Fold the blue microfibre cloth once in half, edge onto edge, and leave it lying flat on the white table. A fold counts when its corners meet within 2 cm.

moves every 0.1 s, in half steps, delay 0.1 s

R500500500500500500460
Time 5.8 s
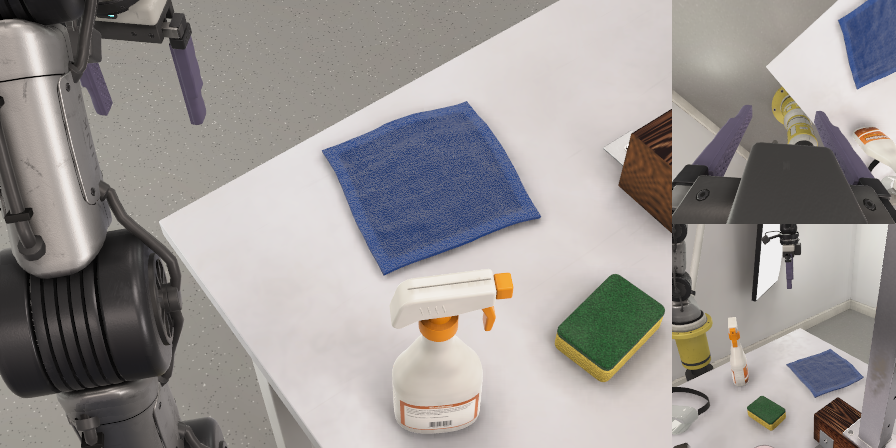C554 R448670406500600500598500480080e457573342

R518504504500498500460
R543508512500492500460
R570514520500488500463
R591518527500484500500
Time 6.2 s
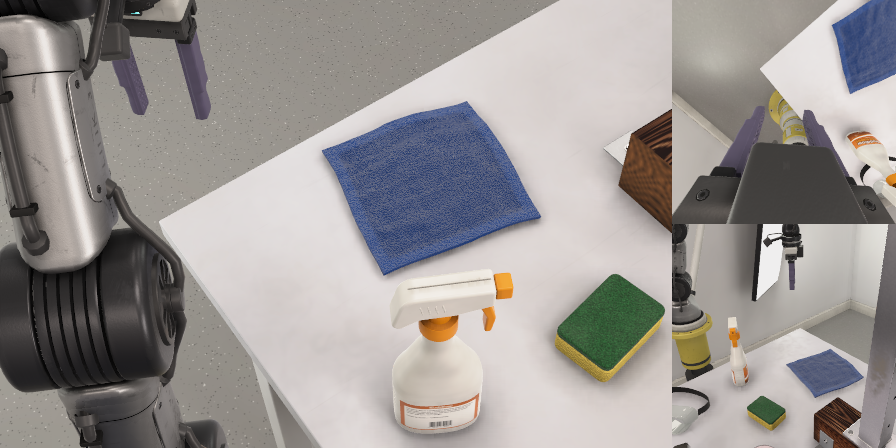C554 R454671408500600500599500484042e458573344

R601522530500482500500
R603526530500482500500
R601528530500482498500
R601530530500482498500
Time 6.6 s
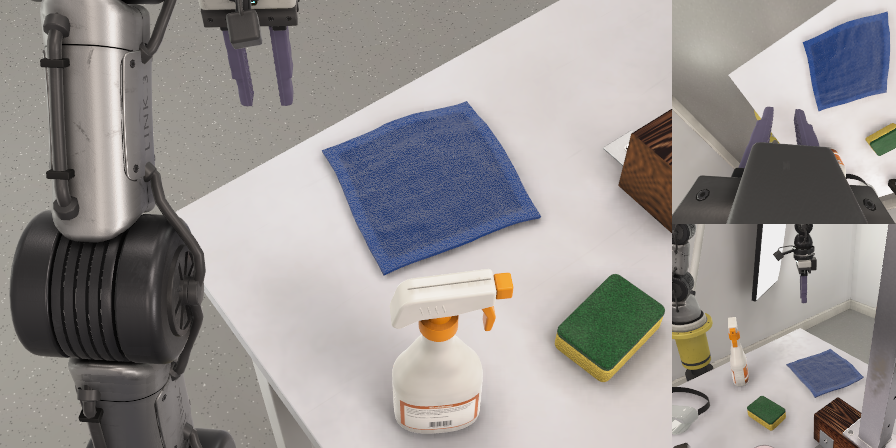C554 R476676415499600500600501497026e467577351

R601534530500482498500
R599538528502484498500
R597544527502484498500
R595548527500482500500
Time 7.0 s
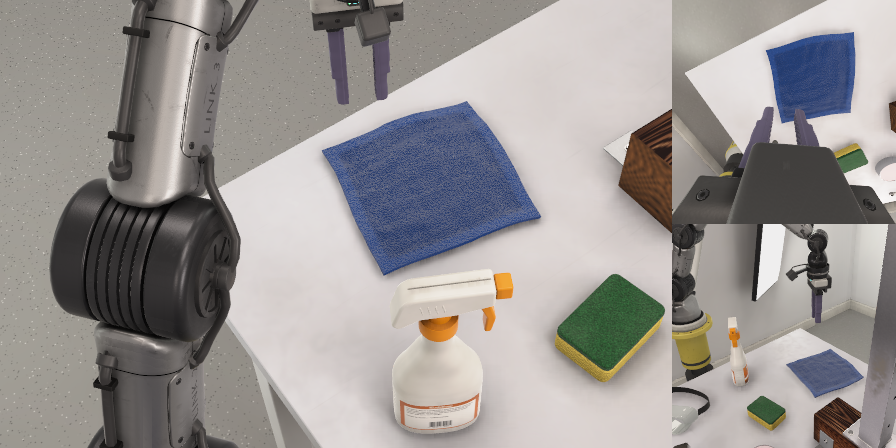C554 R499684421500600500599500510026e478584361

R591552527500482500500
R587558526500482498500
R583566526500482498500
R580570523500482498500
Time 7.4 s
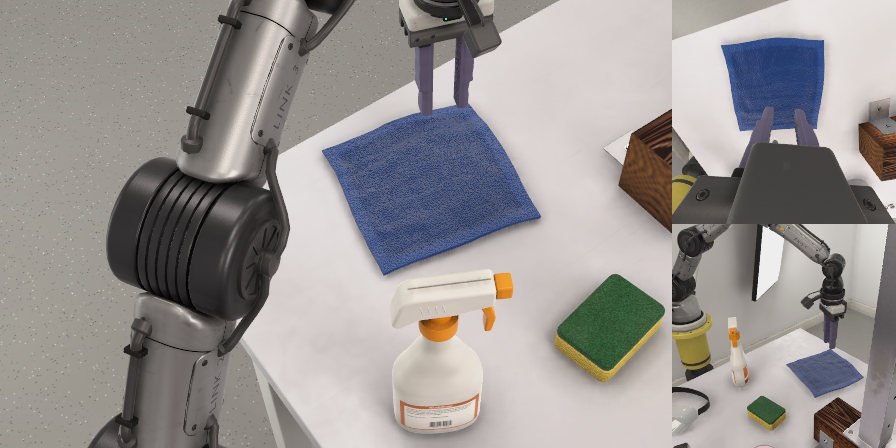C554 R519697428499600499597501525026e490596370

R568566519502484498500
R550558515502488498500
R531538510500492498500
R512516504
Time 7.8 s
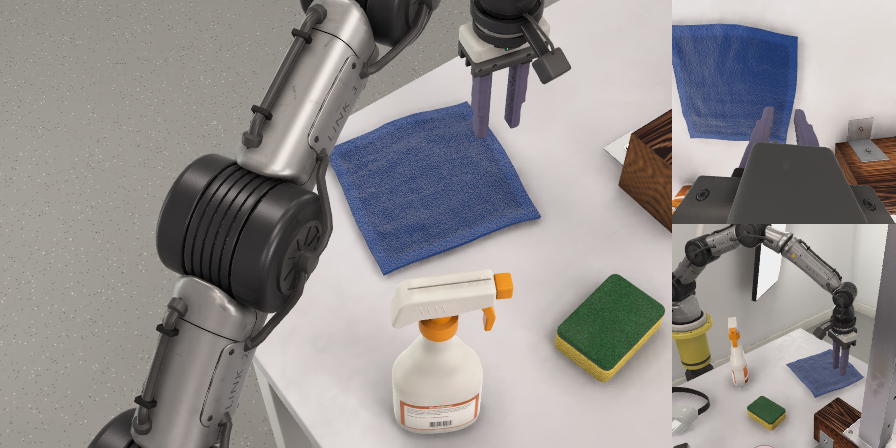C554 R532711432500600500594500535026e500610377

hold
hold
R500502500
R500522500
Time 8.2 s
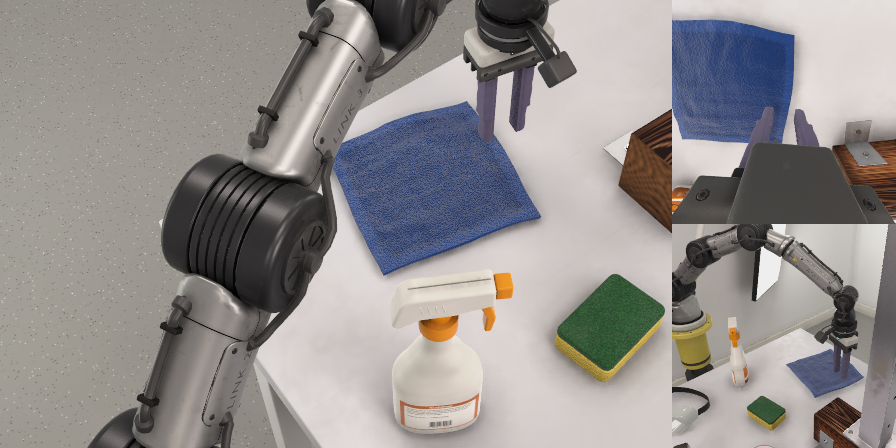C554 R533712432500600500593500536026e501612378

R502542500
R504548501
R502542498
R500534498
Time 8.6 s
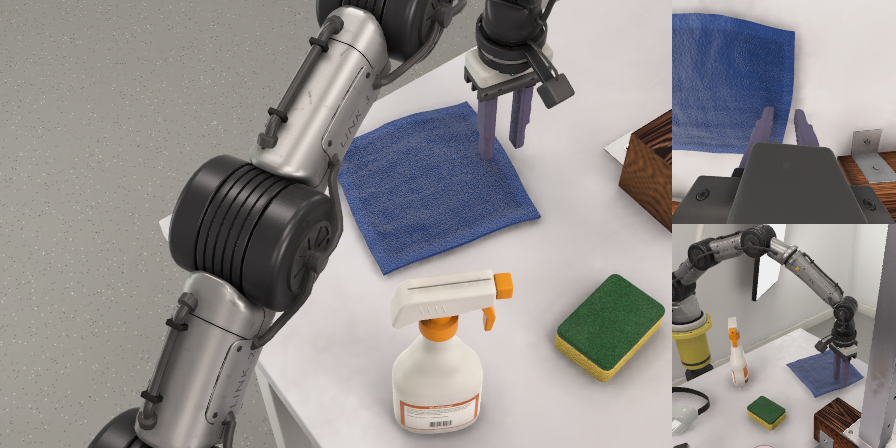C554 R533720432500600500593500536026e503616380

R500526500
R500514500
R500506500
R500506498500502502500
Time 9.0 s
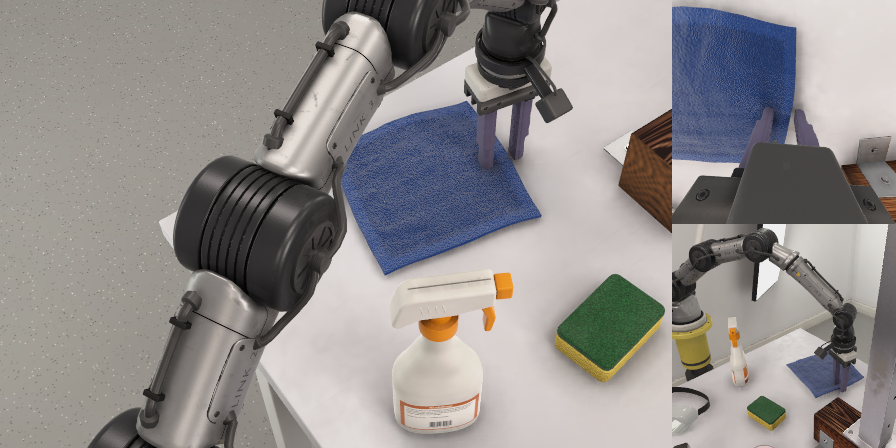C554 R534724432500600500593500536026e503619381

hold
R500506500500500500500
R500506500500500498474
hold
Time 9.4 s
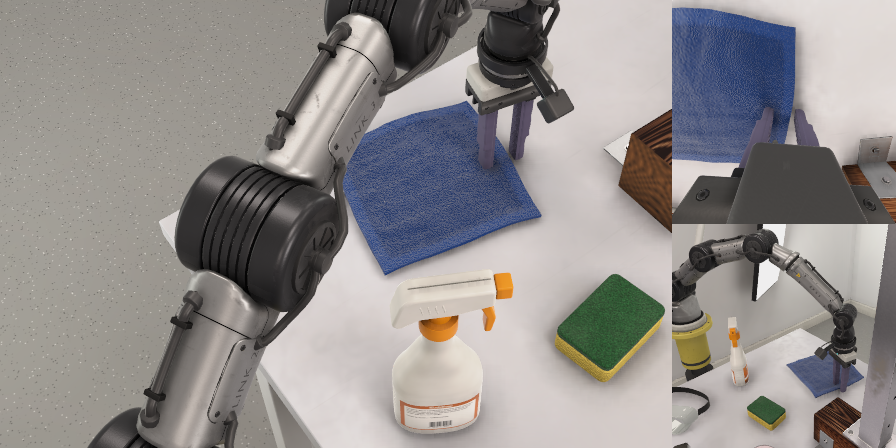C554 R534724432500600500594500535024e504619381

R498506498500500500500
hold
hold
hold
R496490497503500490500
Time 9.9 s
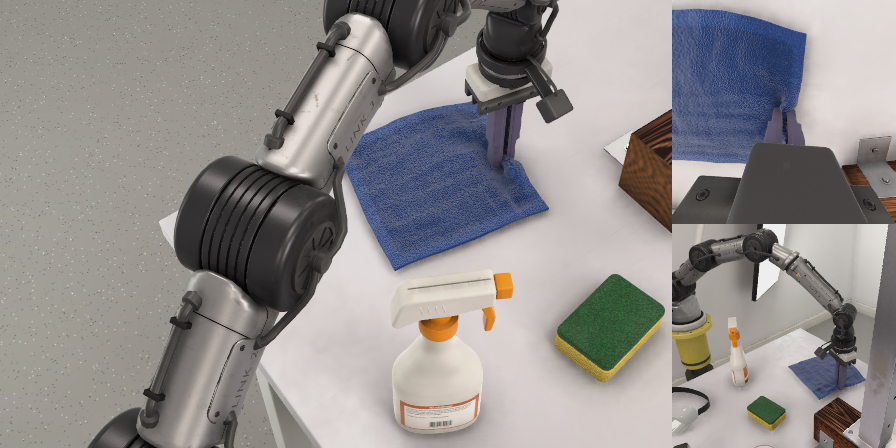C554 R534724432500600500594500535004e504619381

R493474495507500481500
R487458494511500465500
R481454491514500456500
R473460490516500456500
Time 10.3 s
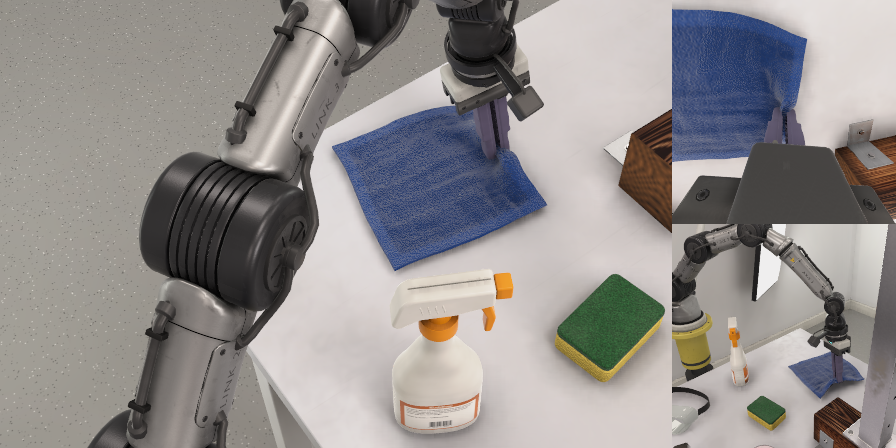C554 R531718431520598507592479534004e497610378

R467472489516500460500e429476470
R465476489514500459500e430496466
R459482486514500457500
R454488482516502458500
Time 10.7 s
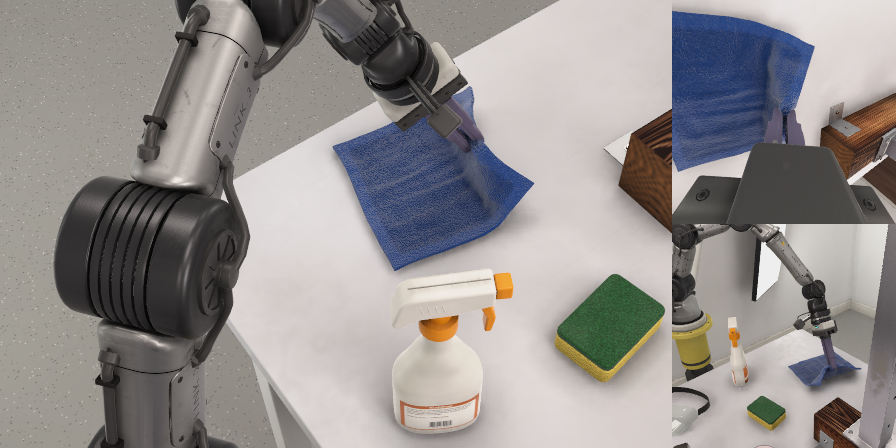C554 R524711428549586518580448531004e481603371

R448494481516502456500
R438504479516500454500
R433514477518498456500
R437522477515500466500
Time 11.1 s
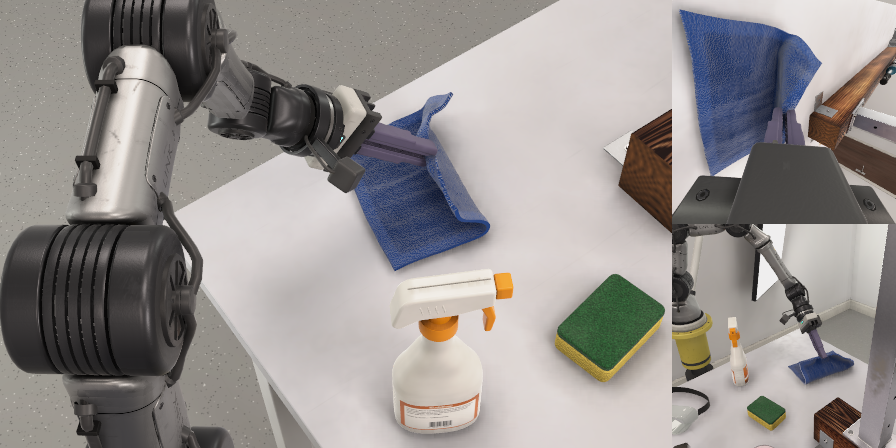C554 R511711423574562527557421523004e465610366

R444528480509500477500
R454528484506500487500
R466526485503500494500
R479518491500500498500
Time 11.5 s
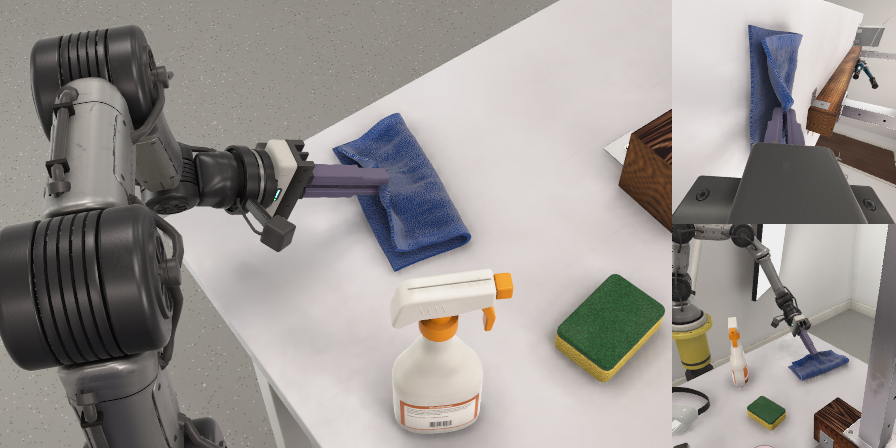C554 R499717419582547532544412517004e453621367

R490512497
hold
hold
R500498500500500500512
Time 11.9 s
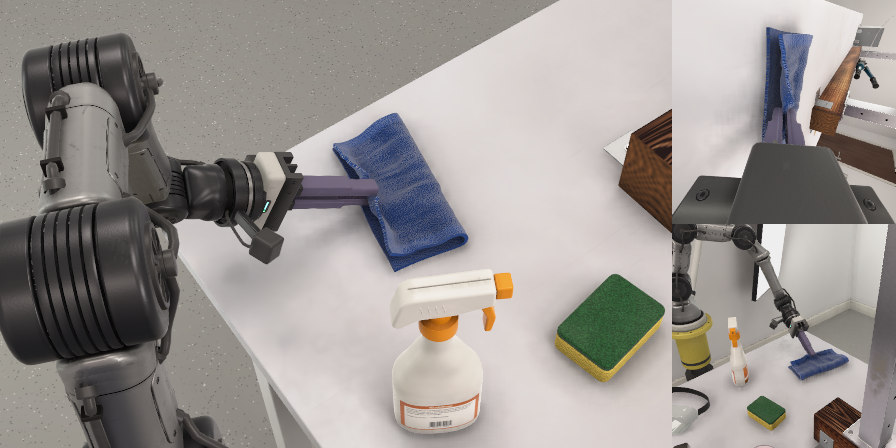C554 R497719418582547532544412517004e451624368

hold
R496498497499500504500
R490498497497500508500
R483496494494500515500
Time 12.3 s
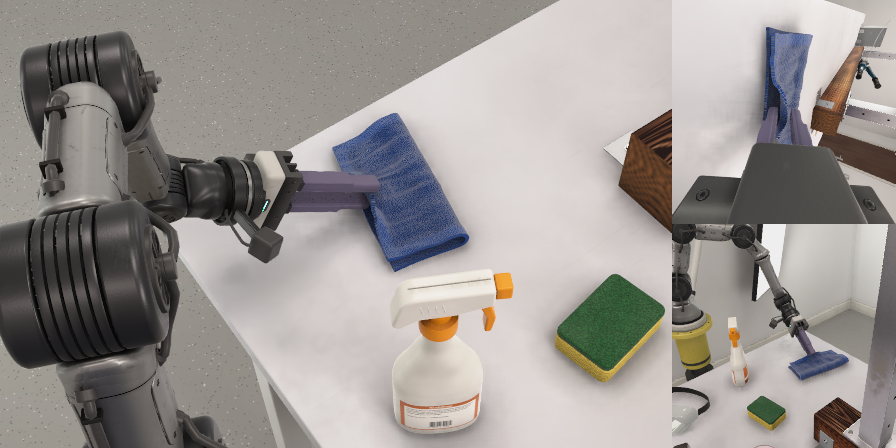C554 R496719418581549531546413517016e451623367

R473492490491500523500
R469480488488500529500
R469466488487500533500
R477446491487502533500
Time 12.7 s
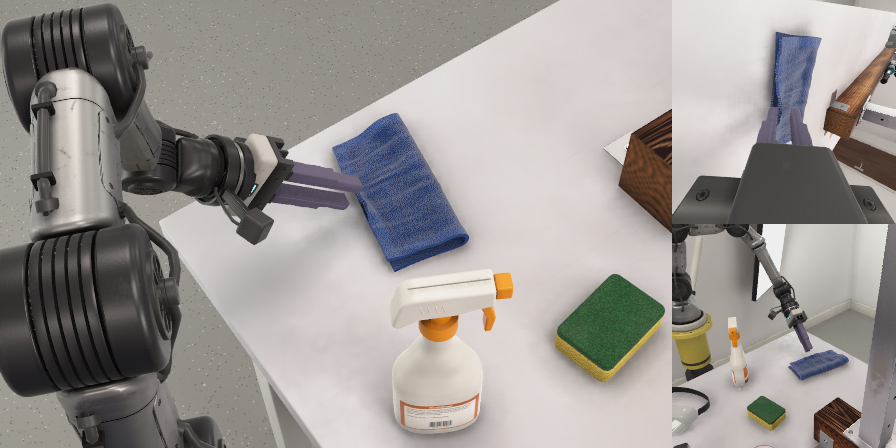C554 R490715416571565527561424524016e452613363

R484430496487502533500
R492426499490500529500
R498434500491500523500
R500462498494500511500
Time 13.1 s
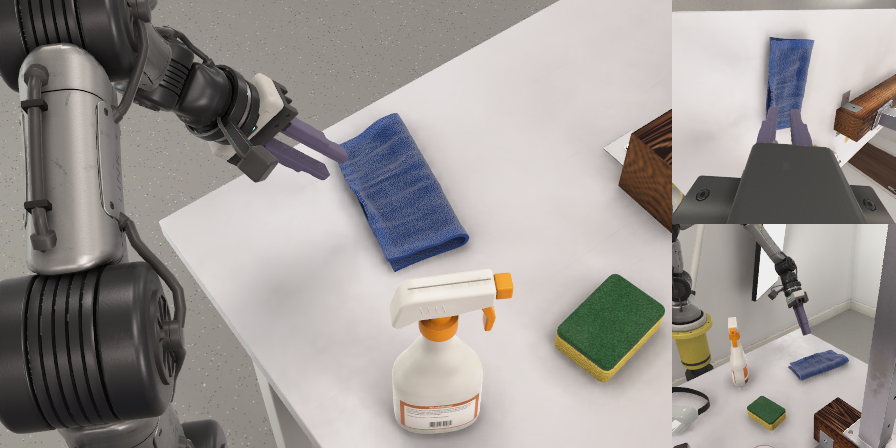C554 R487700415554582521576442529016e457595355

R500488500
R500498500500500500500
hold
hold
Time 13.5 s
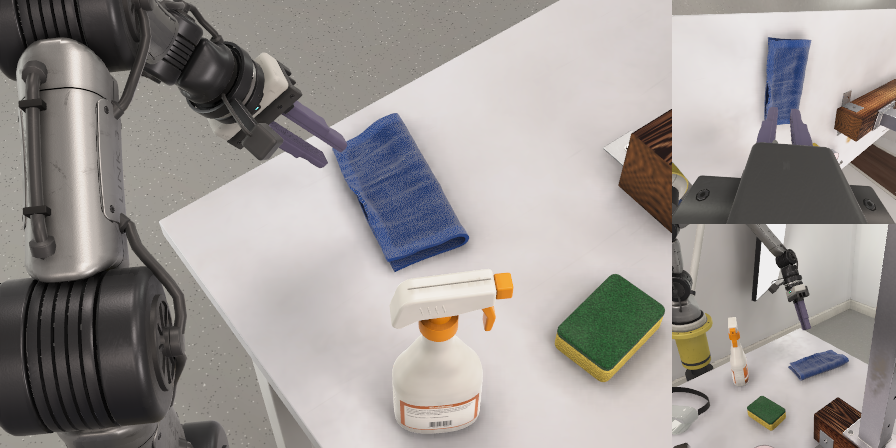C554 R487697414551584520578446530016e459591353

hold
hold
hold
hold
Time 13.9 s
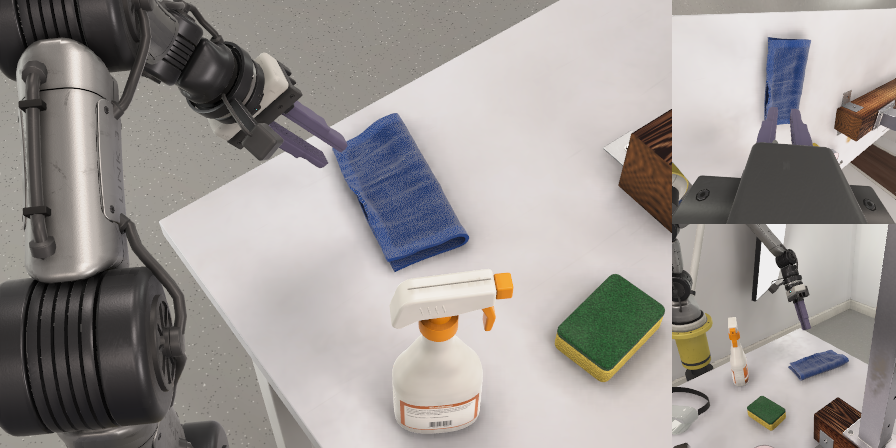C554 R487697414551584520578445530016e459591353

hold
hold
hold
hold
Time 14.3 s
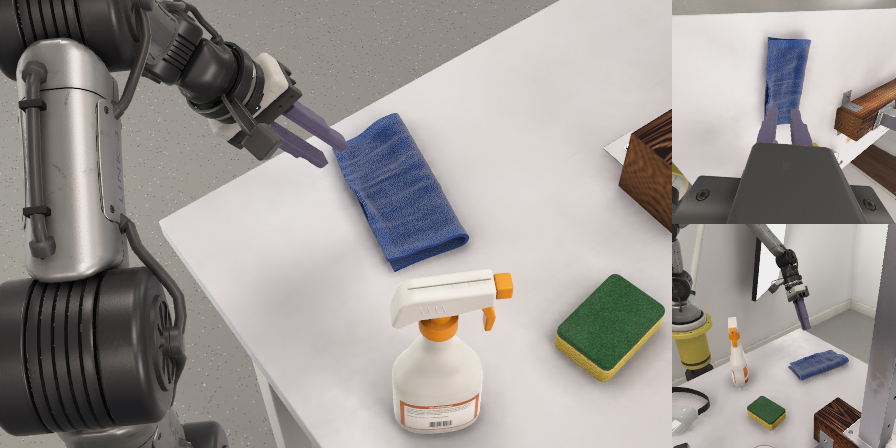C554 R487697414551584520578445530016e459591353

done
